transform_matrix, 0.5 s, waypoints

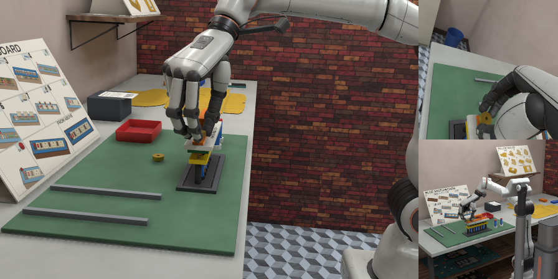R 542 101 134, 1 0 -100, 57 82 0, 20, tips 21 46 177, 34 86 178, 9 88 178, -14 60 82, -31 58 74. Base. Camera 439 895 368, 10 -95 -30, -99 -12 4
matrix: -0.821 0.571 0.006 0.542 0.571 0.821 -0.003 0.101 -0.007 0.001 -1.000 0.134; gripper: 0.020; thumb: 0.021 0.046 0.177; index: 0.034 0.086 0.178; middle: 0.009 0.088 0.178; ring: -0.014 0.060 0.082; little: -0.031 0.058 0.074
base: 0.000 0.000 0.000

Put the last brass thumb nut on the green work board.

matrix: -0.761 0.649 0.005 0.555 0.649 0.761 -0.003 0.097 -0.006 0.001 -1.000 0.173; gripper: 0.003; thumb: 0.022 0.061 0.172; index: 0.032 0.080 0.176; middle: 0.009 0.081 0.175; ring: -0.014 0.061 0.080; little: -0.031 0.060 0.073
